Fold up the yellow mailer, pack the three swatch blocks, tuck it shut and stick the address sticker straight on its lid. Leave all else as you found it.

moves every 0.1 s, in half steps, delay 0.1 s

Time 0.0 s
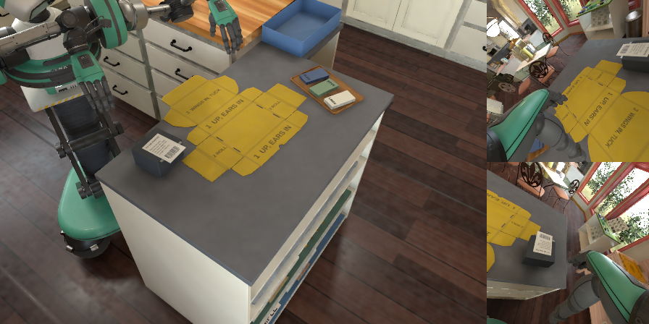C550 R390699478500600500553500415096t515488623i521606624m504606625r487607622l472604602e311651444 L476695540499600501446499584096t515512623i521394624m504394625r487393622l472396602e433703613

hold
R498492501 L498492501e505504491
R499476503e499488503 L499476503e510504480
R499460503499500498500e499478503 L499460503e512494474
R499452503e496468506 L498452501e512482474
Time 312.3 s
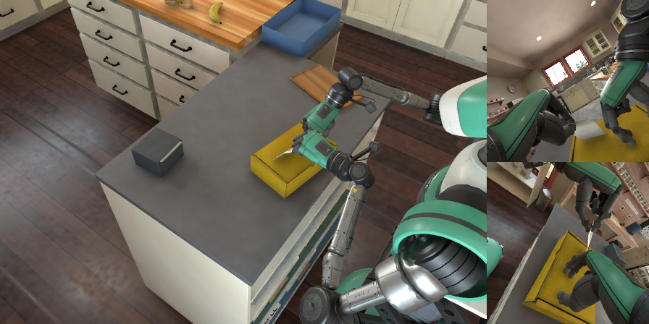C550 R552732462497600505423501436034t515523624i524574626m506570625r490540566l479539560e648713477 L535711439457572554557569454000t515466623i518456623m507455563r490458556l478459551e541727328

R475514540503492497500 L474486537505492504500
R476514538503492497500i499499500 L477494536505494504500
R477514536503494497500i499499501 L478496534507494505500
R480514533503494499500i499498501 L478496532506494507500
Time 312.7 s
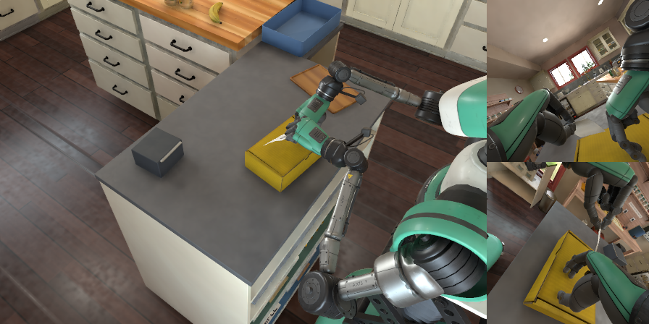C550 R547732470497600505427501431034t515523624i524574625m506570625r490540566l479539560e641711477 L530707447451568555557572461000t515466623i518456623m507455563r490458556l478459551e542727337

R482514529 L482496529504494506500e497494524
R486514524503496497500i499499501 L486496524505496504500t503485495i503514493r500499500l500499500
R491514518 L487496516505498504500
R495516511 L489498511505498504500
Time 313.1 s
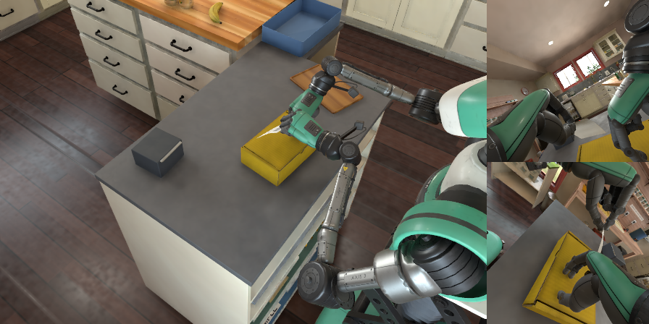C550 R543732475496600505430501429033t515523624i524571626m506570625r490540566l479539560e636710478 L526705453446564555555576466000t515466623i518456623m507455563r490458556l478459551e542726342

hold
R500516504
hold
Ri500502500
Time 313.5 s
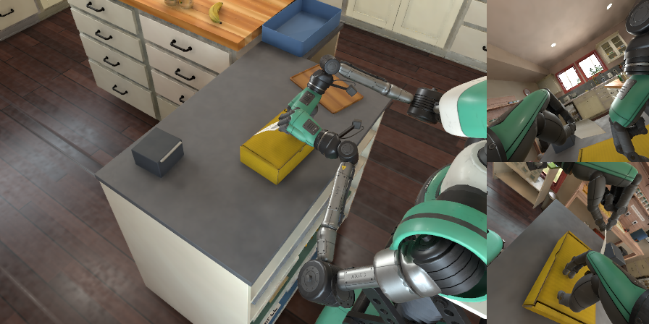C550 R542732476497600505430501428032t515523624i523570626m506570625r490540566l479539560e635709478 L525705454445561556554578468000t515466623i518456623m507455563r490457556l478458551e542726343

hold
hold
L497502503
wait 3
R500508500t500498500i500504500m500503500 L504504510498498499500
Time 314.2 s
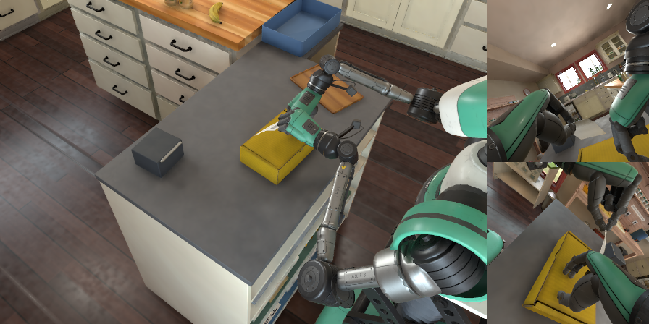C550 R542732476497600505430501428033t515523624i524570625m506570625r490540566l479539560e635709478 L524705454445561556554578468000t515466623i518456623m507455563r490457556l478458551e542726343

R501504498i500505500 L508506518
R500500500 L509506521500496500500
R500496500i501505501 L510504519500494500500
R499492497 L512504518
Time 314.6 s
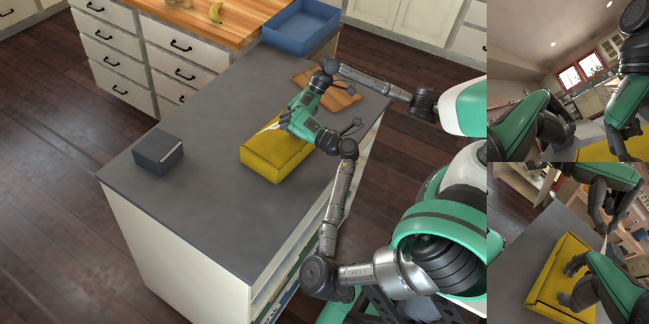C550 R542732476498600506430502429037t515521624i523572625m506573625r490540566l479539560e635709478 L526706457444562555555578469000t515466623i518456623m507455563r490457556l478458551e543726346

R501486503 L510504517500496500500
R504470528i500498500 L510504517502494501500
R506456559 L510506519
R507460585 L510506519500496500500
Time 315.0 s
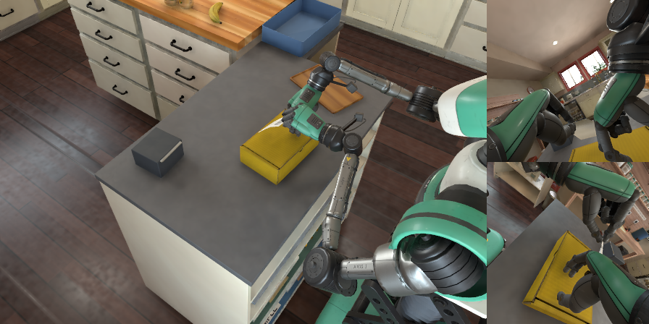C550 R543729478498600506430503428038t515521624i524575626m506573625r490540566l479539560e635707479 L528707461441562553556578471000t515466623i518456623m507455563r490457556l478458551e546727352

R506472591 L510504519498496499500
R505486558 L510506519500496500500
R501496518 L508508516500496500500
L507518509e503498508
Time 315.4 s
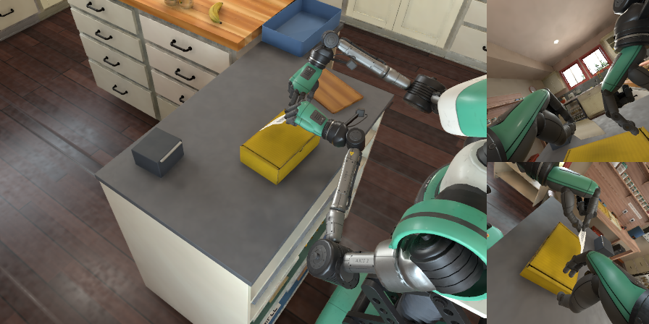C550 R544722495498600506430502429038t515521624i524574626m506573625r490540566l479539560e632701481 L530708466440562551557578473000t515466623i518456623m507455563r490457556l478458551e549726356

L502530501
L505532493
L510526491502500501500
L513520490
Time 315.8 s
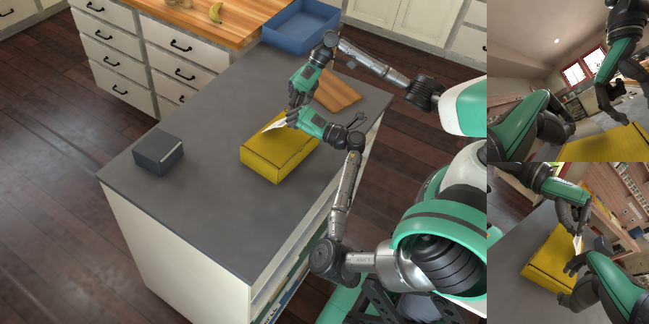C550 R544722495498600506430503429038t515521624i524574626m506573625r490540566l479539560e632701481 L531714466439562550557578473000t515466623i518456623m507455563r490457556l478458551e550727356

L513522490501500503500
L510524491501500503500
L507522494501500503500
L507522494
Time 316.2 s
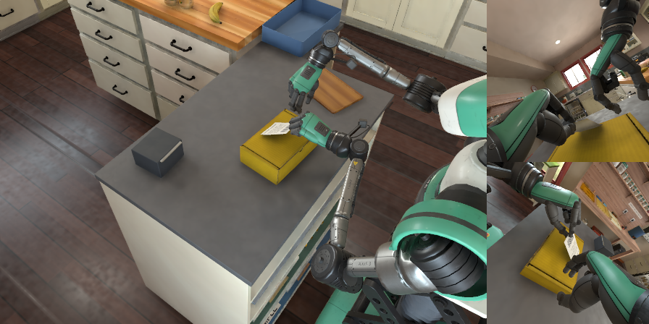C550 R544722495498600506430503429038t515521624i524574626m506573625r490540566l479539560e632701481 L533718464438560551556579474000t515466623i518456623m507455563r490457556l478458551e552729353

L509524495502500501500
L507528494503500503500
L507532494
L507532494501500503500e501504492
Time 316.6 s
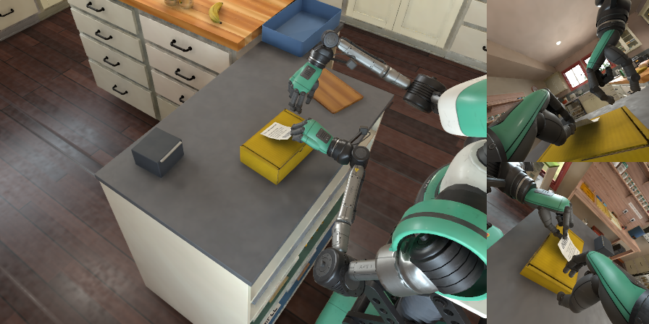C550 R544722495498600506430503429038t515521624i524574626m506573625r490540566l479539560e632701481 L535724463438558552554580475000t515466623i518456623m507455563r490457556l478458551e553731351

L506528496e500502496
L502514496
L501506498
hold
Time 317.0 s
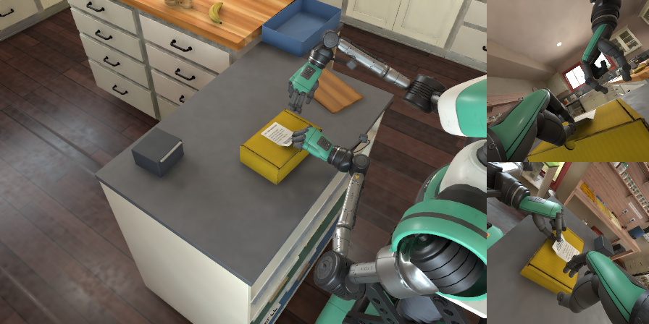C550 R544723495498600506430503429038t515521624i524574626m506573625r490540566l479539560e632701481 L536729462437557552553581476000t515466623i518456623m507455563r490457556l478458551e553731350

hold
hold
hold
L500498500
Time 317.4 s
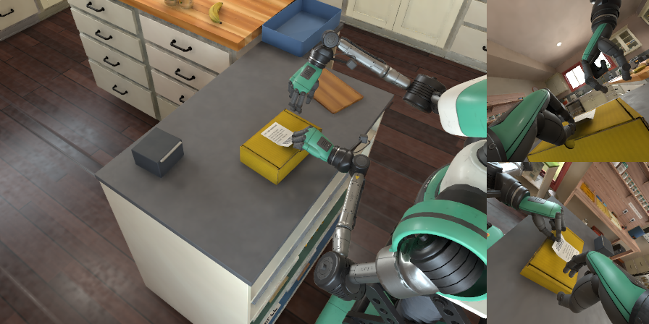C550 R544722495498600506430503429038t515521624i524574626m506573625r490540566l479539560e632701481 L536730462437557552554581476000t515466623i518456623m507455563r490457556l478458551e553731350

L501498498
hold
Lt504484494i503513493
hold
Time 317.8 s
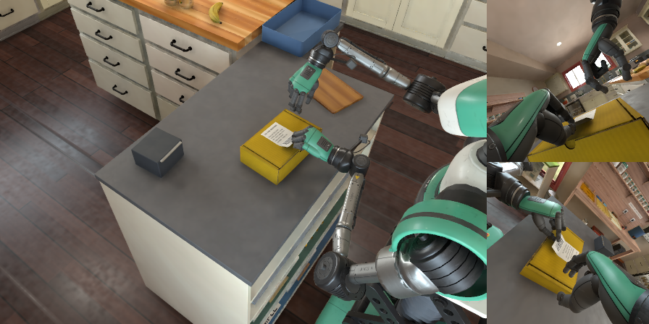C550 R544723495498600506430503429038t515521624i524574626m506573625r490540566l479539560e632701481 L536729462437557552554581476000t515466623i518456623m507455563r490457556l478458551e553732349

hold
R468506478 Lt504476489i505522487
R438512455 L502498501t505471486i506527483
R425516446 Lt505470486i506528482
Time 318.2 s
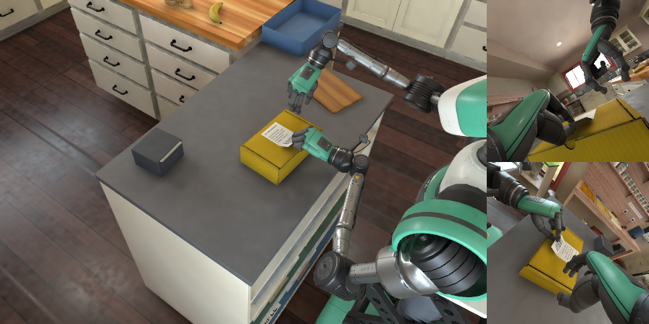C550 R542723493498600506430503429038t515521624i524574626m506573625r490540566l479539560e630701481 L536729462437557552554581476000t516465623i518456623m507455563r490457556l478458551e553732349

R425514446502502501500 Li506529481
R425514446 Lt505469485
R432514449 Li506528481
R459524468
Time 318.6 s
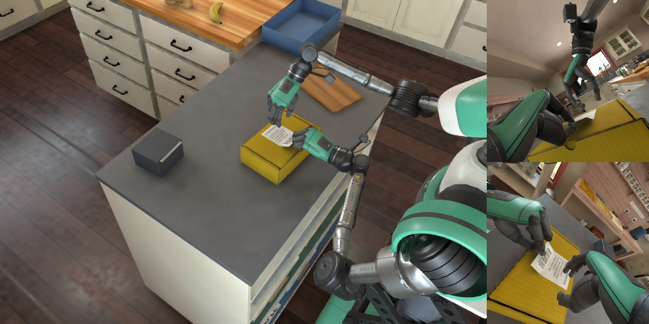C550 R525727481498600507430503429038t515521624i524574626m506573625r490540566l479539560e617700475 L536729462437557552554581476000t515465623i518457623m507455563r490457556l478458551e553732350

R487530490
R500528500
R502520501
R501516503500502500500i499500500
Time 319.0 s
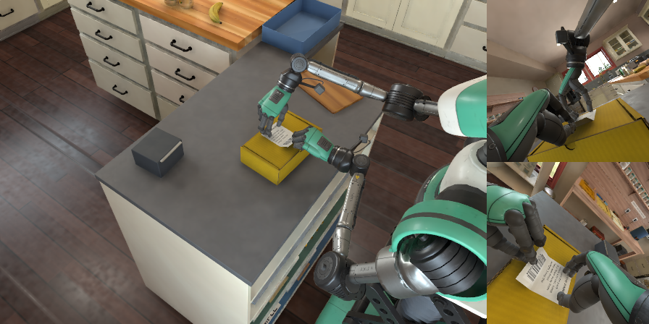C550 R520731477497600507430503429037t515521624i524573625m506573625r490540566l479539560e613701472 L536729462437558552554581476000t515465623i518457623m507455563r490457556l478458551e553732350

R503512503
R503496503
R506480500
R525478480
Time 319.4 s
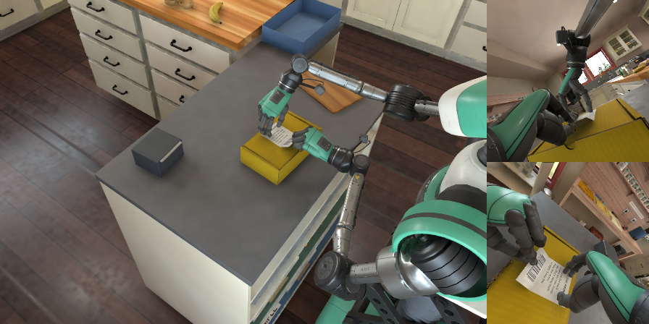C550 R520731477497600506429502429037t515521624i523573625m506573625r490540566l479539560e613702472 L536729462437557552554581476000t515465623i518457623m507455563r490457556l478458551e553732350

R546488461
R539510468
R515524489
R501528498
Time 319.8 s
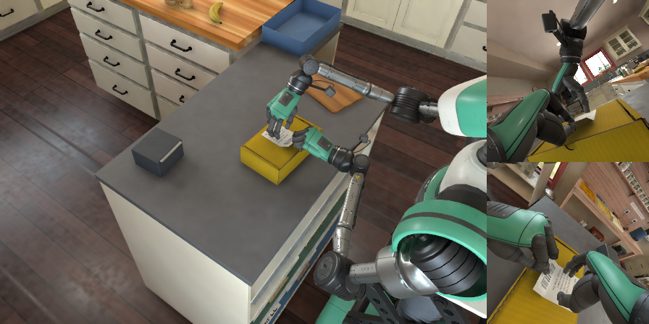C550 R526730472497600507429503430037t515521624i523573625m506573625r490540566l479539560e620706473 L536729462437557552554581476000t515465623i518457623m507455563r490457556l478458551e553732350

R497522501 Lt504476491i504521488
R499518502 L498498499t501491498i501508497
R501518503 L497496501t500501500i500499500
Ri501502501 L495496502499500497500
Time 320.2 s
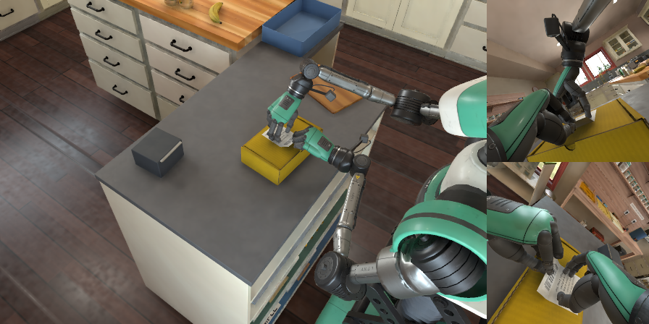C550 R526732471496600506429502429036t515521624i523571625m506573625r490540566l479539560e621707473 L536729462437557552554581476000t516466623i519456623m507455563r490457556l478458551e553731350

L495496502t500501499i499498501
Rt500506500i500500501m500497500r500500499l500500499 Lt500501499i499497501
Rt500511498i500497500m500495499r500500497l501500497 L497496501t499504500i498490502m500501502r500501501l500501501
Rt501513498i499496500m500494499 L497496503498500499500t499507501i497480503m500501505r500502504l500500503
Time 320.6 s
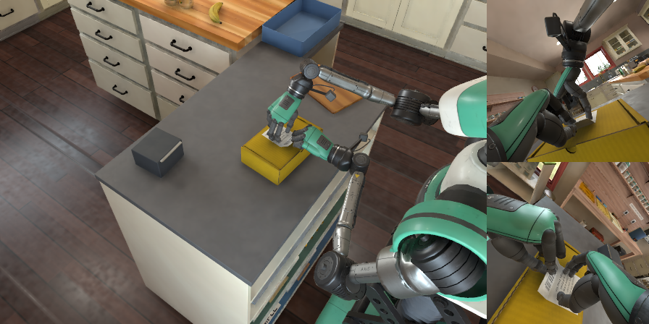C550 R526732471496600506429501430035t515521624i524571625m506573625r490540566l479539560e621707473 L536728462438558552555580475000t516469623i518456623m507455563r490457556l478458551e553731350

Rt500505499i500497500m500498499r500500497l501501497 L497496501t499507501m500502507r500501503l501502505
Rt499491502i501504501m500504501r500500502l500500502 L501498498496500494500t499506501i498488500m500501507r500501506l500501503
Rt499489502r500500502l500500502 L506500496493500491500i500497499m500500502r500501505l501502503
Ri501505501 L511500494491500490500m500500502r500501505l501501503
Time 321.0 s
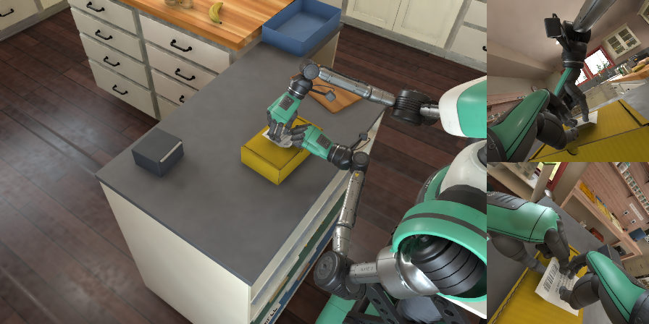C550 R526732471496600505429501430025t515529623i523569624m506569624r490540563l479539557e621707473 L536728462439560551556579474015t516477624i515438626m507457570r490459561l478460555e553731350

Rt500493501i500505502r500500501l500500501 L515498491491500490500t499499500m500500502r500500502l501501503
Rt499493501i500506502m500502501 Lt499499499r500500502
Rt498494501i499506502 Lt499499499m500500502l500500501
Rt499496500 L504498500499502497500t499499499
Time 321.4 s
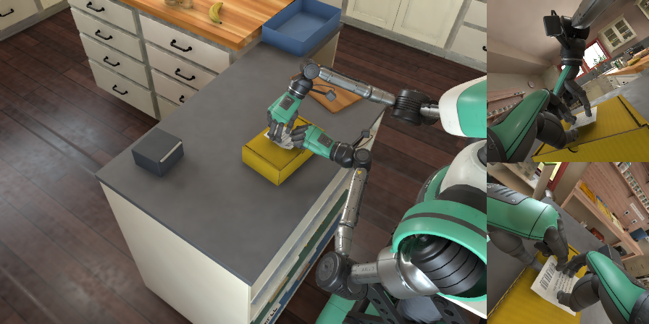C550 R526732471497600505429501429035t516521624i525570625m506572625r490540566l479539559e621707473 L537728460442566547560574470015t515477625i516438625m507457573r490460565l479461559e554732350

Rt499497500i499507501
Ri499507501 Lt500498500
Rt500502500i499507501 Lt500497500
Ri499507501m501500500 Lt501496500
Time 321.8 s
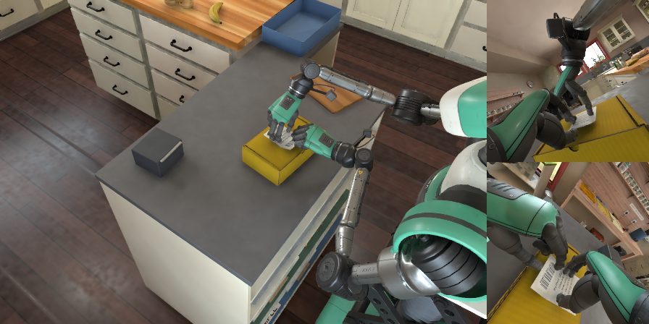C550 R527732471496600505429501429039t515518625i524571625m506573626r490540566l479539559e621707473 L538728460443567548561573470013t514476624i516438625m507457574r490460566l478461559e554732350

Rt500503500
Rt500503500i500507502 Lt500498500
Rt501503500 Lt500498500
Ri500508501 L496502500509498495500t500497500
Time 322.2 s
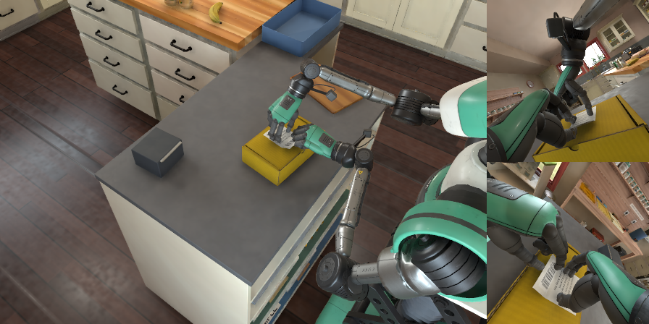C550 R527732471496600505429501429038t515520625i523572625m507573625r490540566l479539559e621707473 L538728460443567548561573470010t515472624i516438625m507457574r490460566l478461559e554732350

R498518504t500501500 L494504500518498488500
R501500503503504497500t500499500 L493504497521500485500
R508476501503508497500i500508501e512490513 L493502497524500484500e500504485
R532468522i500504501 L495502496524498484500
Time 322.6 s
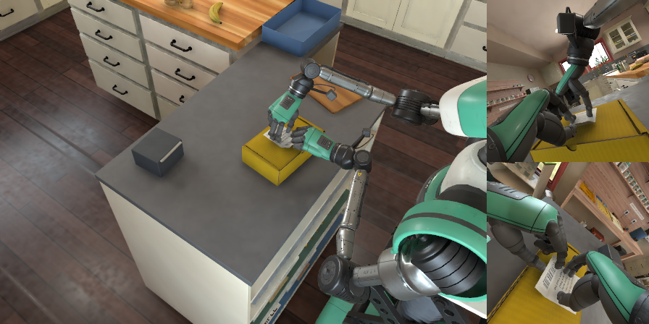C550 R527732471497600506429502430037t515522625i523575626m507573626r490540566l479539559e621707473 L538728460447566554566571478007t515469624i516438625m507457574r490460566l478461559e555733348

R560476548i500496500 L498500495523498486500
R575490528i500493499 L502500496515500491500
R572496486
R545510475
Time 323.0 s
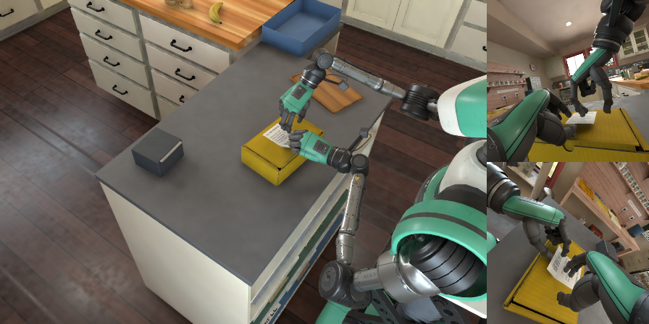C550 R538727477497600507427503432039t515521625i523575626m507573626r490540566l479539559e631707478 L537728459454562564574567489006t515469624i516438625m507457574r490460566l478461559e556734345

R516524487
R502530496 Lt500499500
R500532500i501500500 Lt501496500
R500532500 Lt503492499
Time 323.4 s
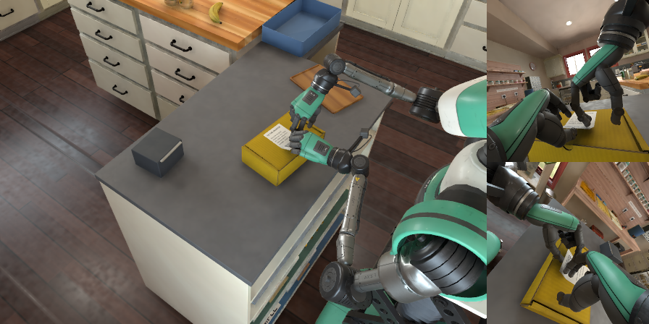C550 R544730474497600507427502432037t515521625i523572625m507573626r490540566l479539559e638709478 L537729459454562564574566489013t513475625i516438625m507457574r490460566l478461559e556734345

R502532501i501502501 Lt504489499
R502532501 L498494499t505487498
Rm499501500 L502496496t501496499
L505488489t499501500
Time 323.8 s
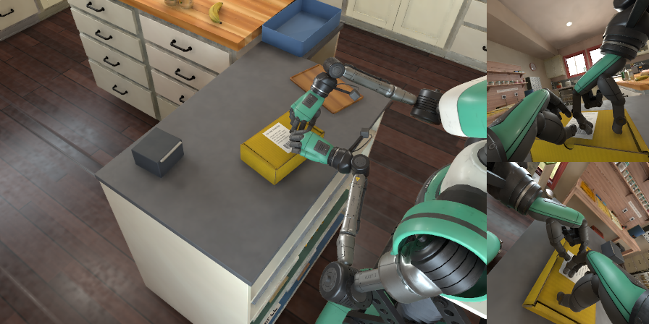C550 R544732473496600506427501432036t515521625i524571625m507572625r490540566l479539559e638710478 L537728459454561564574567489005t516467624i516438625m507457574r490460566l478461559e556734345

Ri501503501 L507480483
L505484487t499502500
Ri501504502
Rt500501500 Lt500501500
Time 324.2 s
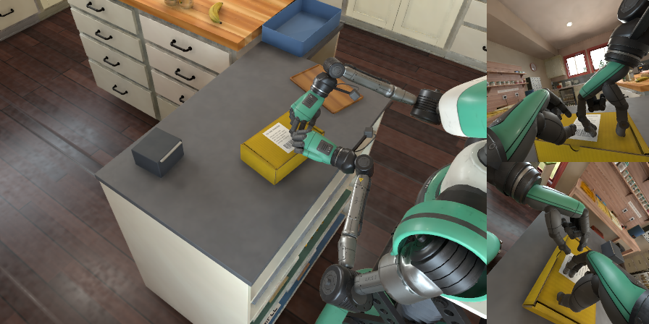C550 R544732473496600506427501432036t515520625i524571625m506573625r490540566l479539559e638711478 L539724456454562564574567489005t515468624i516438625m507457574r490460566l478461559e556735343

Ri501505502 L499500502
R501518503 L498498499t500503500i499498500
L492482473t500508500i499492500
R499518502i501506501 L479464440497502501500t500513500i499487500e473494450
